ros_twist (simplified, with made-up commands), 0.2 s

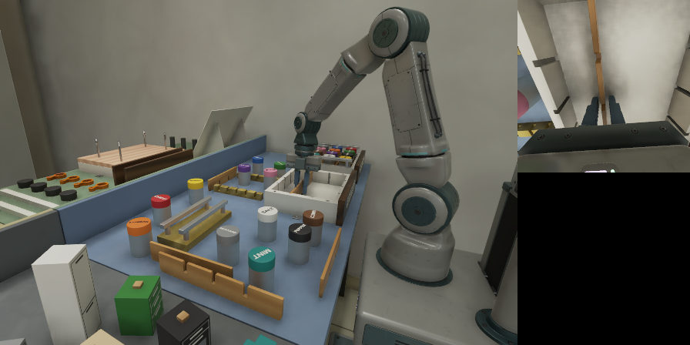R 396 -176 33, 1 11 -99, -100 2 0, 18. Base. Camera 181 673 363, 38 -87 -30, -91 -41 2

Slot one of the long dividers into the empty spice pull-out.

twist: {linear: {x: 0.000, y: 0.000, z: 0.147}, angular: {x: 0.00, y: 0.00, z: 0.00}}
gripper: {position: 0.018}
cmd_vel: {linear: {x: 0.000, y: 0.000}, angular: {z: 0.00}}
